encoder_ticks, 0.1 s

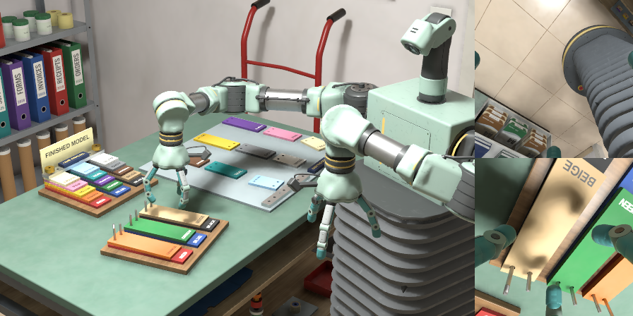R joints 83 57 -72 89 -134 118 136, 536 -382 927, 8 6 -100, 82 57 10, 81, tips 0 -48 147, 42 24 147, -42 24 147. L joints 109 36 -85 111 -112 123 -56, 427 149 1050, 0 0 -100, 0 -100 0, 142, tips 0 82 147, 71 -41 147, -71 -41 147. Torso joints 306. Base. Camera 1285 1147 1840, -48 -77 -43, -85 53 -1
2988,2696,1230,3055,523,3395,3591,81,0,-48,147,42,24,147,-42,24,147,3289,2463,1079,3315,768,3448,1416,142,0,82,147,71,-41,147,-71,-41,147,306,0,0,2048

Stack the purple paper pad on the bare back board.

3026,2767,1227,3104,537,3439,3558,81,0,-49,147,43,24,146,-43,24,146,3289,2462,1080,3316,769,3448,1418,142,0,82,147,71,-41,147,-71,-41,147,306,0,0,2048
